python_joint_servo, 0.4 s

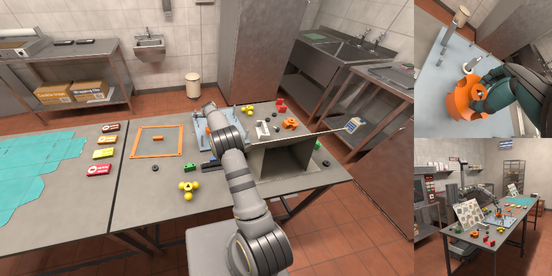R joints -9 57 -14 59 -15 34 44, 689 -27 87, 0 -1 -100, 87 -49 0, 33, tips 13 16 104, 18 61 105, 3 61 105. Torso joints 592. Base. Head -12 47. Camera 19 143 714, 67 -14 -73, -20 -98 0
arm.servo_j([-0.158, 0.998, -0.246, 1.036, -0.261, 0.587, 0.772])
arm.gripper.move(0.033)
arm.move_thumb(0.013, 0.016, 0.104)
arm.move_index(0.018, 0.061, 0.105)
arm.move_middle(0.003, 0.061, 0.105)
torso.move(0.592)
base.move(0.000, 0.000, 0.000)
head.move(-0.202, 0.819)

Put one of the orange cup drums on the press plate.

arm.servo_j([-0.164, 1.008, -0.251, 1.043, -0.263, 0.572, 0.783])
arm.gripper.move(0.018)
arm.move_thumb(0.013, 0.029, 0.101)
arm.move_index(0.018, 0.053, 0.104)
arm.move_middle(0.003, 0.056, 0.104)
